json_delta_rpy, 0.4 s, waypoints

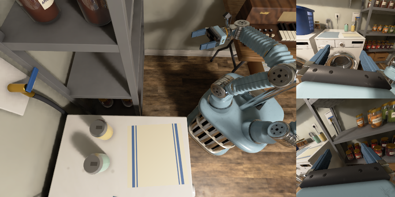R 123 -458 80, 87 -49 -7, -49 -85 -19, 94. L 351 300 109, 60 -79 -7, -79 -59 -13, 94. Camera 689 -245 645, -27 -26 -93, -72 69 1

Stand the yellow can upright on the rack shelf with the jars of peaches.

{"right": {"position": {"x": 105.2, "y": 4.6, "z": 109.6}, "rotation": {"roll": -17.4, "pitch": 2.0, "yaw": 17.1}}, "left": {"position": {"x": 0.0, "y": 0.0, "z": 0.3}}}
